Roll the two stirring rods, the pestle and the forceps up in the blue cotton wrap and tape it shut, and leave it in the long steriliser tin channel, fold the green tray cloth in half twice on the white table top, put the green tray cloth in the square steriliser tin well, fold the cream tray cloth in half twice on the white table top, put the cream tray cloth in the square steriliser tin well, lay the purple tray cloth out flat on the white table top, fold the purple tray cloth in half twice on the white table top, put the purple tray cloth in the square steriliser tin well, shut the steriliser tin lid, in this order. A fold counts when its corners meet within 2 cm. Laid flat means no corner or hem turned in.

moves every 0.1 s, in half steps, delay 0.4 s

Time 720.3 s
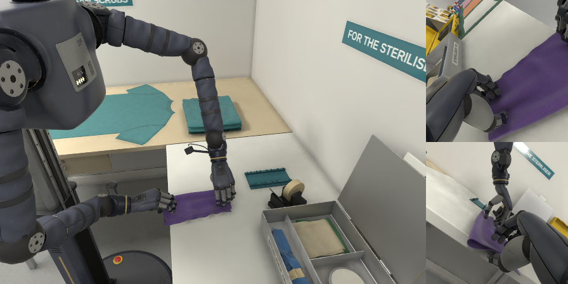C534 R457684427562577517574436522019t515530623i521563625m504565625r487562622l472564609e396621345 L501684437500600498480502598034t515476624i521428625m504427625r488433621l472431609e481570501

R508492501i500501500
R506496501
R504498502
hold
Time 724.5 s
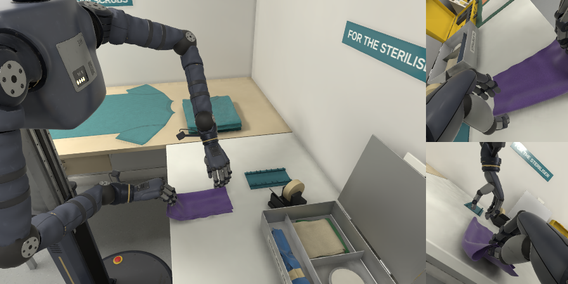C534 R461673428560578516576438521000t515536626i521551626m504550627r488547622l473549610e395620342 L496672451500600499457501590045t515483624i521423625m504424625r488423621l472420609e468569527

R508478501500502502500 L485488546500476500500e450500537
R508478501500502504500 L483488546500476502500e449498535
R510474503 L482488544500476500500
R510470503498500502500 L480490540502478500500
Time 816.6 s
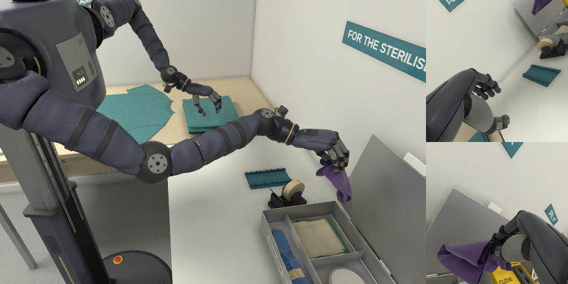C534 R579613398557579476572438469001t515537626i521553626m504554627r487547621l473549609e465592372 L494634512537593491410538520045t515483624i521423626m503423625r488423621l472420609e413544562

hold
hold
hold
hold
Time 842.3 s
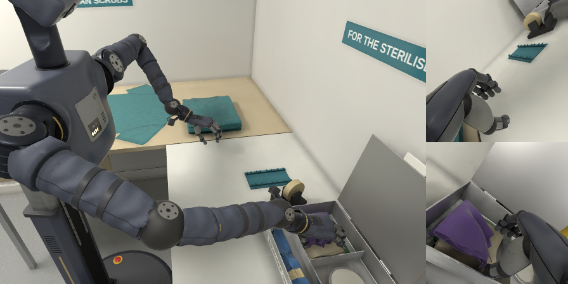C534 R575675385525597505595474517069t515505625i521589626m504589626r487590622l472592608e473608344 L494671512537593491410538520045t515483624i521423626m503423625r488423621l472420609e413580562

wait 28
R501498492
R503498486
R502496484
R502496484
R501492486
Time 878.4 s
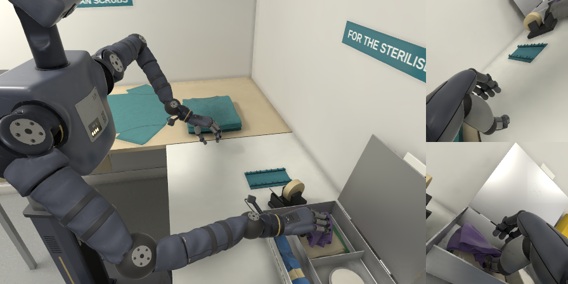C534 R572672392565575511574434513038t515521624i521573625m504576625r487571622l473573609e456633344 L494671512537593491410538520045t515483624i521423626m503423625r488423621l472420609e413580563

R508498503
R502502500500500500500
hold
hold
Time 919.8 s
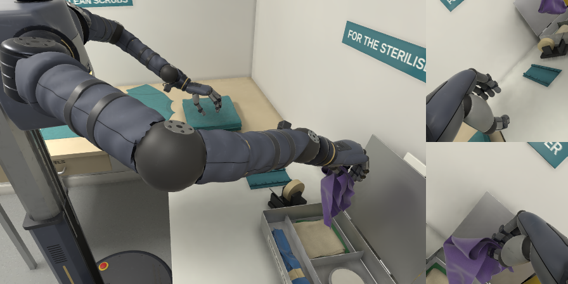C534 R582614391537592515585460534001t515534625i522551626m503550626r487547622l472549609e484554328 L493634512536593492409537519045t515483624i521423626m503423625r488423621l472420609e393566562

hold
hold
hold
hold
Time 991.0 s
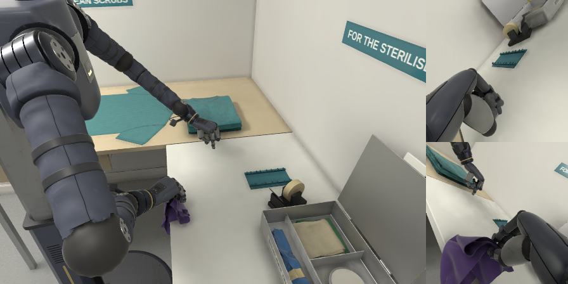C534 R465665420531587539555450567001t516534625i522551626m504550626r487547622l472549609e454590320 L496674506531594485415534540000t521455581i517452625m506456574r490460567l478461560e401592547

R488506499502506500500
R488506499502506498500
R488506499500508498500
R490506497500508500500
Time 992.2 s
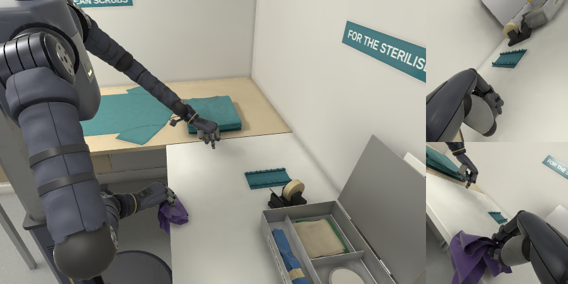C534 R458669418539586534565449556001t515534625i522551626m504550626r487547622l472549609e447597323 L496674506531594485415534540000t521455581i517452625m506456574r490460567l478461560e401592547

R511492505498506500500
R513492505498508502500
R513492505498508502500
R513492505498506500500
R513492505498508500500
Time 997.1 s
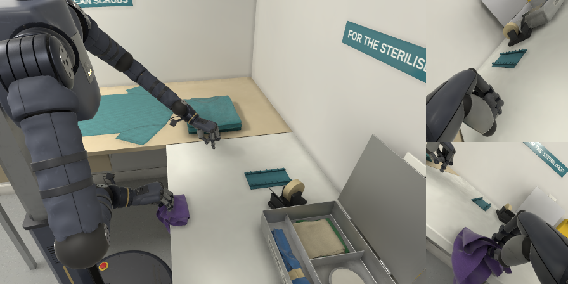C534 R458673422550585519579447530001t515534625i522551626m504550626r487547622l472549609e437610336 L496674506531594485415534540000t521455581i517452625m506456574r490460567l478461560e401592547

R496504498 L481492454500506500500
R494504499502502498500 L476490440500508500500
R494504499 L473490432500510500500
R494506499500502498500 L471488431500510500500
R494506501500502500500 L471488429500510500500
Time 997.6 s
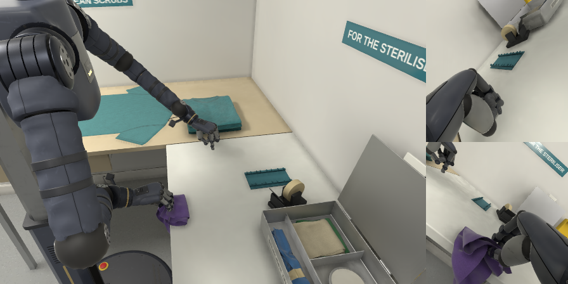C534 R458673422550585519579447530001t515534625i522551626m504550626r487547622l472549609e437610336 L495673503530594485415534541000t521455581i517452625m506456574r490460567l478461560e400591547

R494506501500502500500 L471490429500510500500
R494506499500502500500 L473490428500510500500e518500496
R494506499500502498500 L471490433500510500500e519500494
R494506499500502498500 L471494437500508500500e515506490
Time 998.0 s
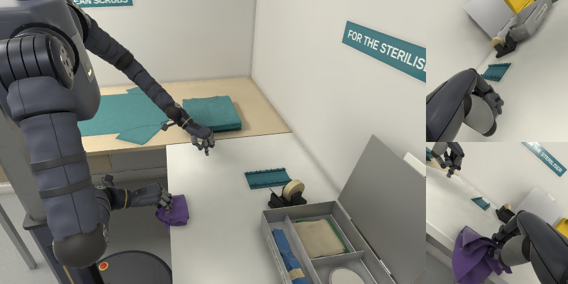C534 R457674421551584519579446529001t515534625i522551626m504550626r487547622l472549609e435611337 L489671489529594483418534547000t521455581i517452625m506456574r490460567l478461560e401590548

R494506501500502500500 L474498440500508500500e513512487
R496506500502502500500 L474502444500506500500e510514485
R496504498502502498500 L475504448498504500500e508516483
R494506499500502498500 L475506450500504500500
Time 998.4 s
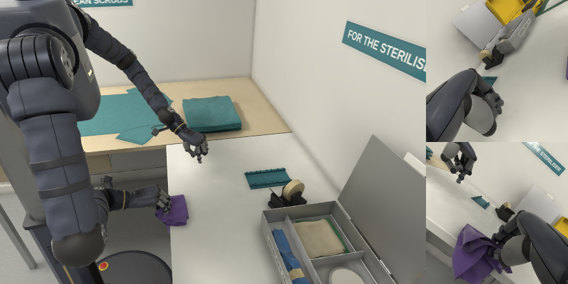C534 R455676421552584518579445528001t515534625i522551626m504550626r487547622l472549609e434612338 L482669473528594481422534553000t521455581i517452625m506456574r490460567l478461560e405591547

R494506501 L475504450500506500500
R496506500500502500500 L475504450500506500500
R496506498500504498500e501504510 L475504448500504500500
R496506498e499504510 L477504450500504500500
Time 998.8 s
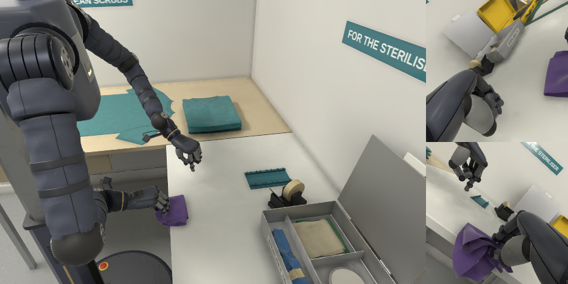C534 R454677421553583518579444526001t515534625i522551626m504550626r487547622l472549609e433613339 L476669461527594480424534556000t521455581i517452625m506456574r490460567l478461560e407594544

R496506500502502498500e497504506 L479506452500504500500
R496506500 L482510462
R496504498500502500500 L487510469500502500500
R496504498 L492510477
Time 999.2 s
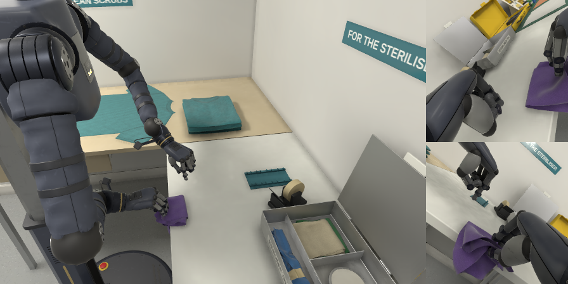C534 R453678421554583517579444525001t515534625i522551626m504550626r487547622l472549609e432614340 L470670449527594479427534559000t521455581i517452625m506456574r490460567l478461560e408598539

L494512483
R498504500500502498500 L494510483
L496508484
L497506492
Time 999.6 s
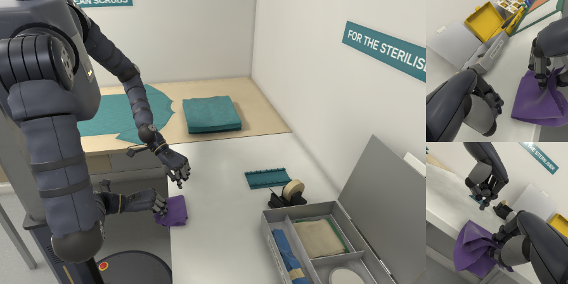C534 R453680421555582516579443523001t515534625i522551626m503550626r487547622l472549609e431614342 L466672441526594478428534560000t521455581i517452625m506456574r490460567l478461560e409602534

R500500500
hold
hold
R498500500502500498500 L500502500
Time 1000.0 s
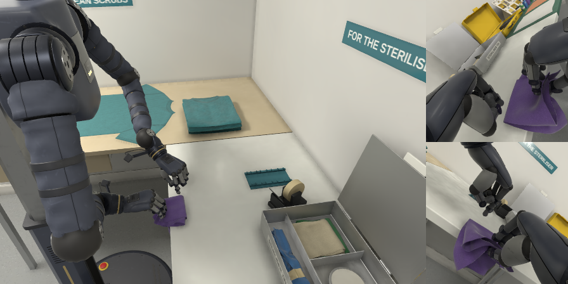C534 R452680421556582516579442522001t515534625i522551626m503550626r487547622l472549609e430615342 L465674437526594478428534561000t521455581i517452625m506456574r490460567l478461560e408605531

R498502500503500494500 L500506500
R498502500501500492500 L500508500
R498500500501502492500 L498506500
R498500500503502492500 L498506500
R498502500503500494500 L500508502
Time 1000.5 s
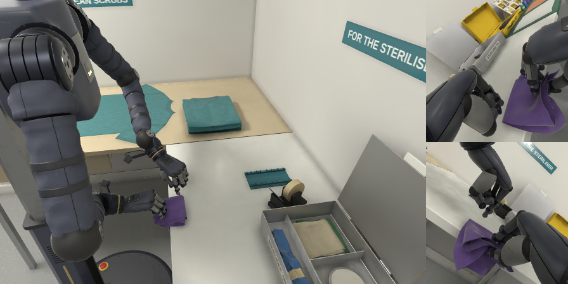C534 R452680421556581516578442522001t515534625i522551626m503550626r487547622l472549609e430615343 L465675437526594478428534561000t521455581i517452625m506456574r490460567l478461560e408605531

R498502500501500494500 L500508502
R498502500501502492500 L498508500
R496502500503502492500 L498508500
R496502500503500492500 L498506500
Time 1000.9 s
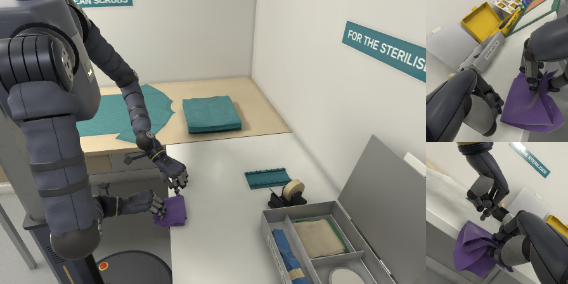C534 R452681421561577517574436520001t515534625i522551626m503550626r487547622l472549609e429616344 L465676437526594478428534561000t521455581i517452625m506456574r490460567l478461560e407606530

R498502500501500492500 L500506500
R498502500501500494500 L500508500
R498502500502502496500 L500508502
R500502500502502496500 L500508502
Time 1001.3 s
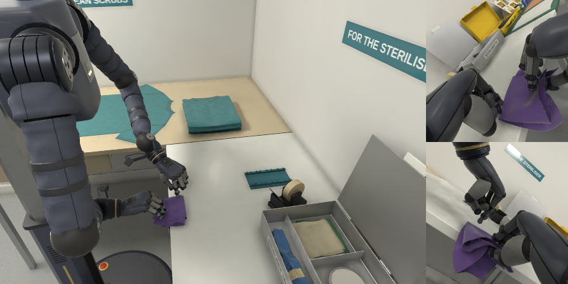C534 R451681421566573518571432519001t515534625i522551626m503550626r487547622l472549609e427617347 L464678437526594478428534561000t521455581i517452625m506456574r490460567l478461560e406607529

R500502502502500496500 L500508500
R498502502502500496500 L500508500
R498500500502502496500 L500506500
R500500500500502496500 L500506500
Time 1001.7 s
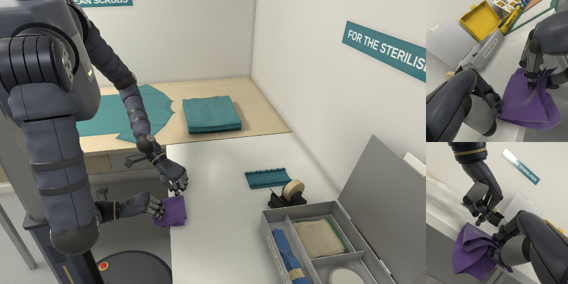C534 R451681421569570518567428518001t515535625i522551626m503550626r487547622l472549609e426618348 L464680437526594478428534561000t521455581i517452625m506456574r490460567l478461560e406607528

R500502500500500496500 L500508500
R498502500502500496500 L500508500e504500498
R498502500502502496500 L500506500
L500506500
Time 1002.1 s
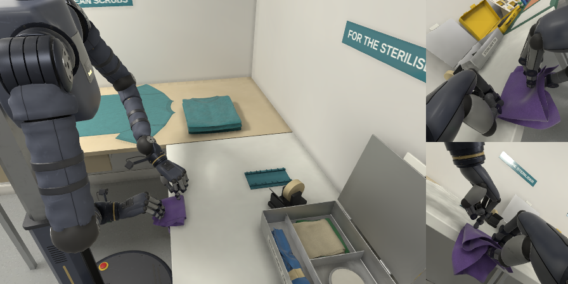C534 R451681421572567519565426516001t515535625i522551626m503550626r487547622l472549609e425619350 L464681437526594478428534560000t521455581i517452625m506456574r490460567l478461560e405608528

R500500500500500498500
hold
hold
Ri500502500m500502500r500502500l500502500
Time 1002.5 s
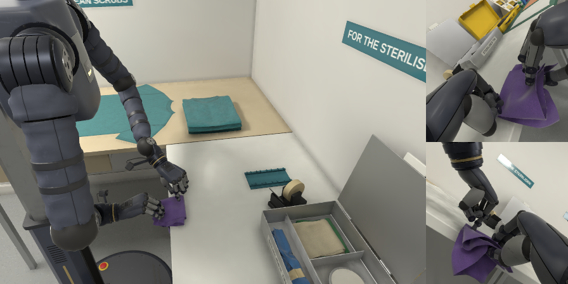C534 R451682421574565518563424515001t515535625i522551626m503550626r487547622l472549609e424619352 L465683437526594478428534561000t521455581i517452625m506456574r490460567l478461560e405608527

hold
Ri500502500m500502500l499503501
Ri499502500m500502500r500502500l499504501
Ri499502500m501502500r500502500
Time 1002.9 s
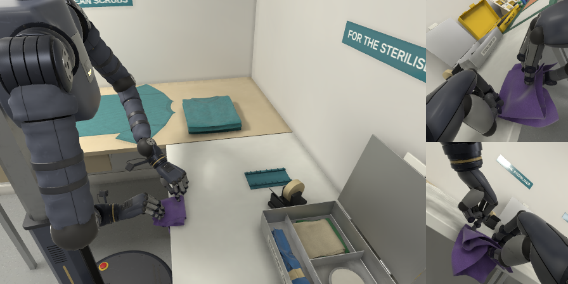C534 R451682421575564518562423516001t515535625i522551626m503550626r487547622l472549609e424619352 L464684437526594478428534561000t521455581i517452625m506456574r490460567l478461560e405609527

Ri499502500m501502500l499504501
Ri499502500m501502500r500502500l499504501
Ri499502500m501502500r500502500l499504501
Ri499502500m500502500l499504501
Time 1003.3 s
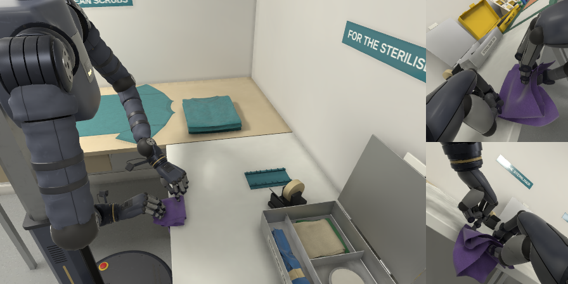C534 R451682421575564518562423516001t516540624i522558627m503555627r487550622l472553610e424619352 L464684437526594478428534561000t521455581i517452625m506456574r490460567l478461560e405609527

Ri499502500m500502500r500502500l499504501
Ri500502500m500502500r500502500l499504501
Ri500502500m500502500l499504500
Ri500502500m500502500r500502500l499504500
Ri500502500m500502500l499504500
Ri500502500m500502500r500502500l500504500
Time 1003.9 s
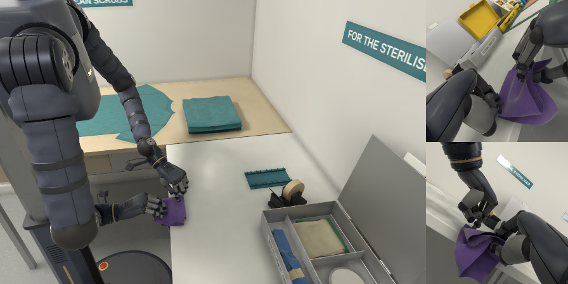C534 R451682421575564518562423516002t516545622i520563627m504560628r487553622l470561612e424619352 L464684437526594478428534561000t521455581i517452625m506456574r490460567l478461560e405609527

Ri500502500m500502500r501502500l500504500
Rt499495502i501502500m500502500l501502500
Rt499494503i500502500m500502500r501502500l500504500
Ri500505501m500502500r501502500l500504500
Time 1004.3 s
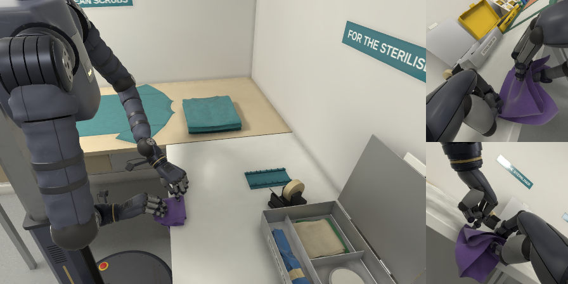C534 R451682421575564518562423516003t516546621i520566627m504563628r487555622l469566612e424619352 L464684437526594478428534561000t521455581i517452625m506456574r490460567l478461560e405609527

Rt499496501m500504501r501504501l500504500
Ri500505500m500504501r501504501l500504500
Ri500505500m500504501r501504501l500504500
Rm500504500r500504501l500504500
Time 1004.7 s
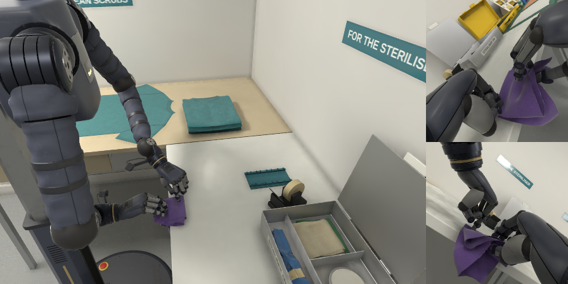C534 R451682421575564518562423516010t515542624i520568627m504565628r488557622l469570612e424619352 L464684437526594478428534561000t521455581i517452625m506456574r490460567l478461560e405609527

Ri500505500m500503500r500504501l500504500
Rt500501500i500505500m500504500r500504501l500504499
Ri500505500m500504501r500504501l500504499
Ri500505500m500504501r500504501l500504499
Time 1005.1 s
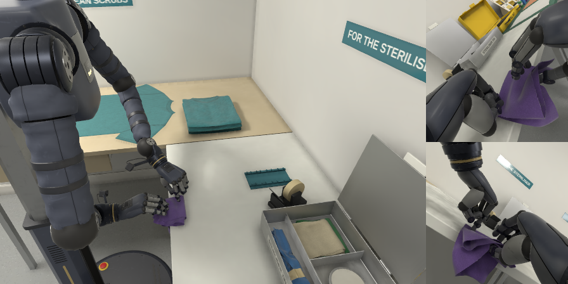C534 R451682421575564518562423516018t514539624i520575628m504570629r490562623l469575612e424619352 L464684437526594478428534561000t521455581i517452625m506456574r490460567l478461560e405609527

Ri500505500m500504501r500504501l500504499
Ri500505500m500503500r500504501l501504499
Ri500502500r499502500l501504499
Ri500505500m500502500r499502500l501504499
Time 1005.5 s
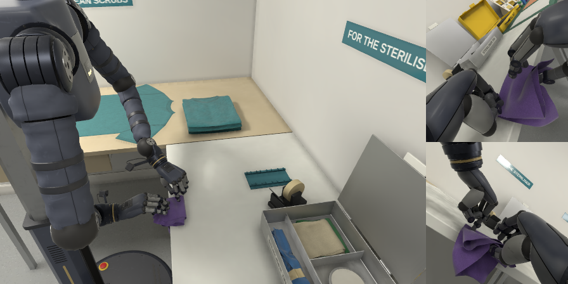C534 R451682421575564518562423516023t514540624i520581628m504575629r489567624l469580611e424619352 L464684437526594478428534561000t521455581i517452625m506456574r490460567l478461560e405609527

Ri501505500m500505501r500505501l501504499
Rt500501500l501504499
Ri502503500m501505501r499504501l501504499
Rm501505501r499505500l501503499
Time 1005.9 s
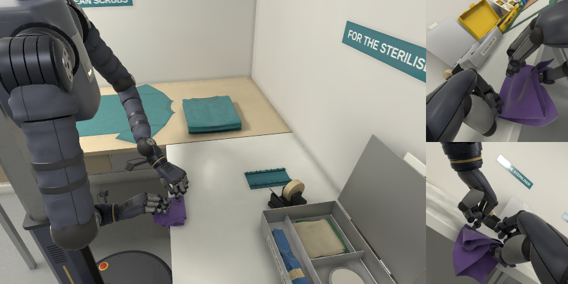C534 R451682421575564518562423516027t515540624i520586628m504578630r489571625l470585610e424619352 L464684437526594478428534561000t521455581i517452625m506456574r490460567l478461560e405609527

Ri501502500m500505501
Rt500499500i500502500m500505500r499505500l500501499
Rm500505500r499505500l500501499
Ri500502500m500505500l499503499
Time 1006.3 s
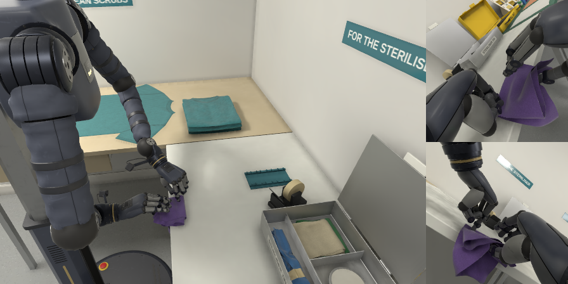C534 R451682421575564518562423516032t515541624i522592628m505584631r488576626l471590609e424619352 L464684437526594478428534561000t521455581i517452625m506456574r490460567l478461560e405609527

Rm500505500r500505500l499504499
Rt500501500i500502500m500505500r500505500l499504499
Rm500505500r500505500
Rm500505500r500505500
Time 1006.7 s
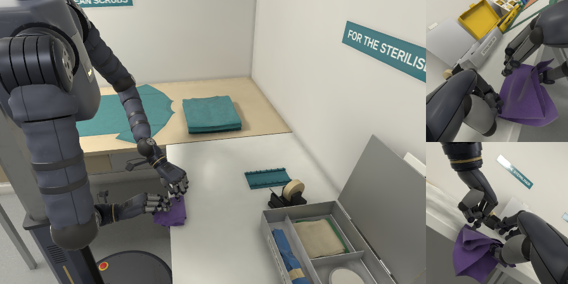C534 R451682421575564518562423516037t515540624i522594628m505590631r487582626l472591608e424619352 L464684437526594478428534561000t521455581i517452625m506456574r490460567l478461560e405609527

R500502500t500499500i500502500m500505500r500505500l500501499
R500506500m500505499r500505500
R500508500502502498500i500502499m500505499r500505499
R498508500m500505499r499505499l499503499
